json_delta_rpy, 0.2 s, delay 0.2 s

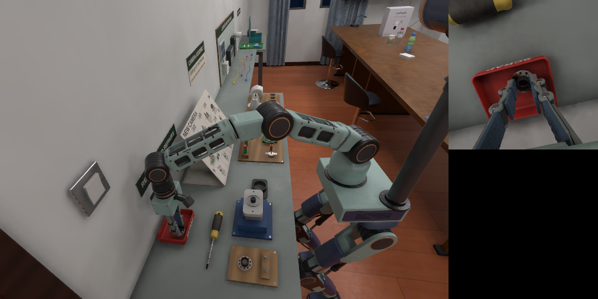R 667 191 37, -1 0 -100, 13 99 0, 25. Base. Camera 438 656 731, 7 -79 -61, -100 -3 -7

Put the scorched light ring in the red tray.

{"arm": {"grip": 0.29}}
